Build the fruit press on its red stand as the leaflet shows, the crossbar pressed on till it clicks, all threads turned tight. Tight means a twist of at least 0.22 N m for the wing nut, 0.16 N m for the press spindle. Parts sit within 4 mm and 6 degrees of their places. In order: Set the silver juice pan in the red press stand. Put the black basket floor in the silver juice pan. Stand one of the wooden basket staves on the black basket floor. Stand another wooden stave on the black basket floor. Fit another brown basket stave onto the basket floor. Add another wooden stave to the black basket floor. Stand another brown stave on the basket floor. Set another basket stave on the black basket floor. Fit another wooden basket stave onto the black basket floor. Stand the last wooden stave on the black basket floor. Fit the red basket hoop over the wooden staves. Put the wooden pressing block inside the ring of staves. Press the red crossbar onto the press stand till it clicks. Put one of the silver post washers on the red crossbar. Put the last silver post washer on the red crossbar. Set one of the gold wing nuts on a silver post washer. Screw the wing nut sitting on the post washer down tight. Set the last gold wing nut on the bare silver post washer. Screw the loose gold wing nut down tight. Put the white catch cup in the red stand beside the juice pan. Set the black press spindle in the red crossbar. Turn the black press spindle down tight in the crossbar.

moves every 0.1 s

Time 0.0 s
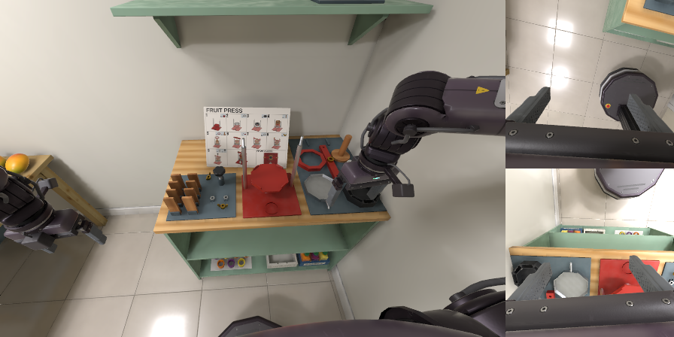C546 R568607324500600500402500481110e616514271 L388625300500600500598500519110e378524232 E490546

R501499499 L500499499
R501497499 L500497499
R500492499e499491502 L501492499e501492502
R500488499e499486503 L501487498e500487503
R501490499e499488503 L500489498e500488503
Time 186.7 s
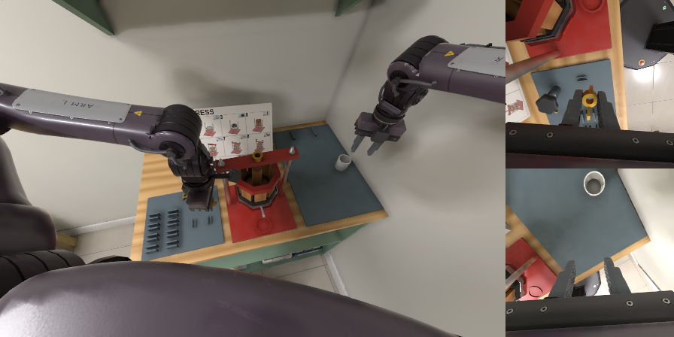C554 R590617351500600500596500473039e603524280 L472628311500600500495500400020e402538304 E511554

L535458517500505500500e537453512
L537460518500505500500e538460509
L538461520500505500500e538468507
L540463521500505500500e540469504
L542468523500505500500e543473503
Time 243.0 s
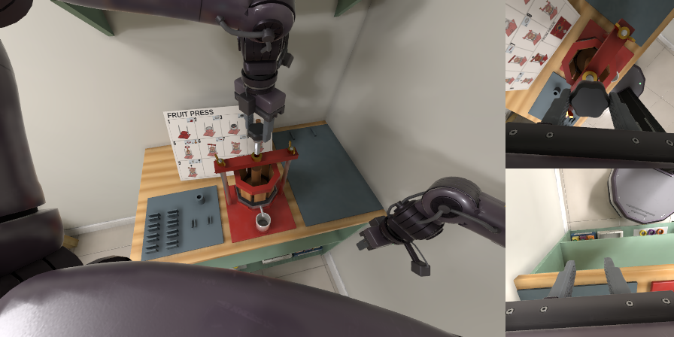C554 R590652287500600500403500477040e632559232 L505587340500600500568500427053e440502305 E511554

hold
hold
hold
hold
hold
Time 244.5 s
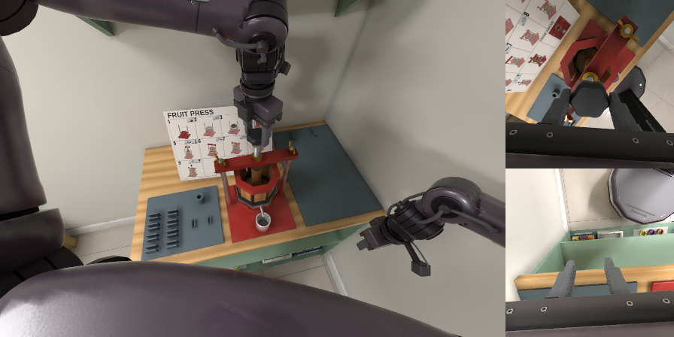C554 R590652287500600500403500477040e632559232 L505591340501600500568500427053e438504306 E511554

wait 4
L497499499
hold
hold
hold
L498505499
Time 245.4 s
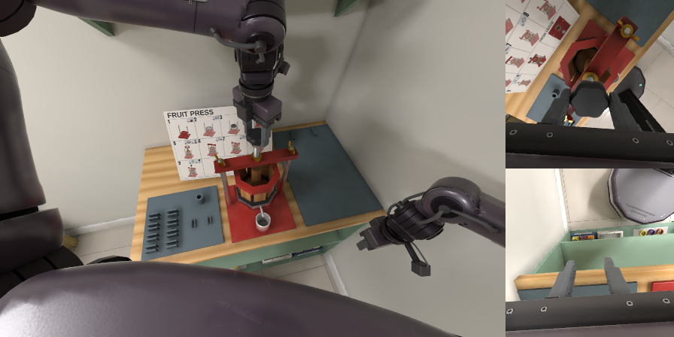C554 R590652287500600500403500477040e632559232 L505591340501600500568499427053e437504306 E511554

L498512499
L498516498
L497516499
L497512499
L497508499500503501500
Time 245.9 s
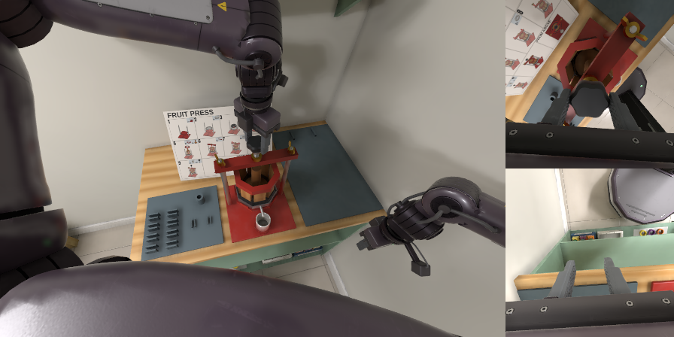C554 R589652287500600500403500477040e632559232 L505598340501600500568499427053e437508309 E511554

L498504499500519501500e507496498
L498502499501536501500e508491495
L497501498500544500500
L496501498500547500500
L496501498500547500500e507490493
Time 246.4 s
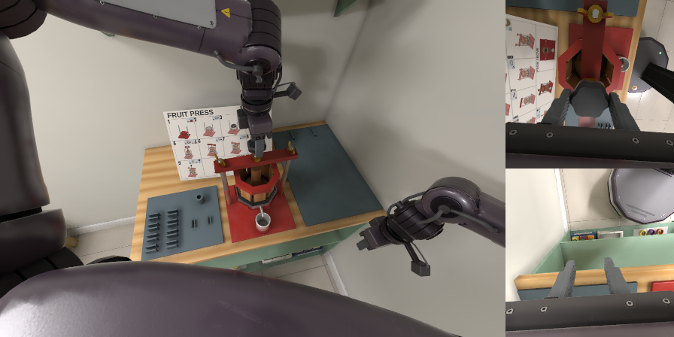C554 R589652287500600500403500477040e632560232 L505599340501600500511500401053e439505307 E511554

L496501498500543500515e508490493
L496501498500527500500e506495496
hold
hold
hold
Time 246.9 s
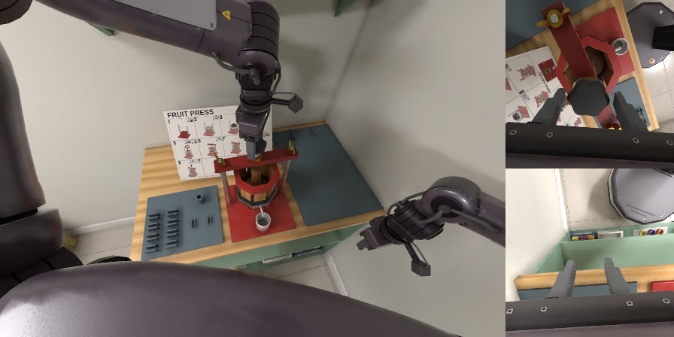C554 R589652287500600500403500477040e632559232 L504600340501600499471499404068e441501304 E511554

hold
L501498498
L500491499501500500500
L498484501
L499485507
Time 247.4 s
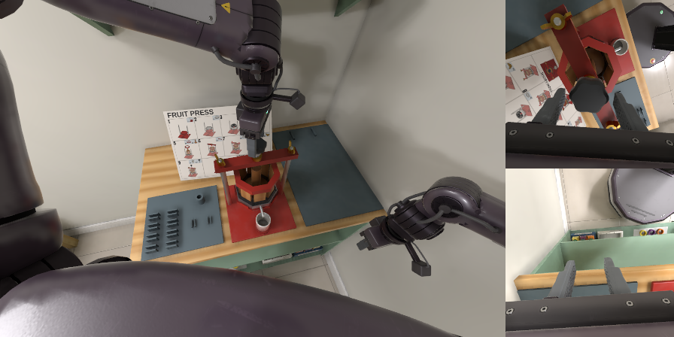C554 R590652287500600500403500477040e632559232 L504596340501600500471500404068e441500303 E511554

L502490514500500501500
L503499512
L502505506
L499504501
hold
